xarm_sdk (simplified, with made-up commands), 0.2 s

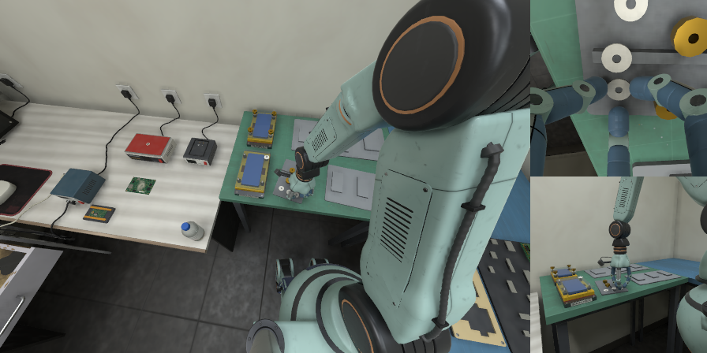R 327 78 845, 0 0 -100, 65 -76 0, 21, tips 0 -19 147, 16 9 147, -16 9 147. Base. Camera 39 210 1503, 49 0 -87, -1 -100 0
arm.set_servo_cartesian([327.4, 78.2, 844.8, -179.9, 0.1, 40.2])
arm.set_gripper_position(127)
arm.move_thumb(0.0, -18.8, 146.6)
arm.move_index(16.2, 9.4, 147.0)
arm.move_middle(-15.8, 9.2, 146.9)
base.move(0.0, 0.0, 0.0)

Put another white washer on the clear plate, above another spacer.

arm.set_servo_cartesian([327.6, 78.3, 841.1, -180.0, 0.0, 40.2])
arm.set_gripper_position(125)
arm.move_thumb(0.0, -18.9, 146.5)
arm.move_middle(-15.3, 9.0, 146.6)
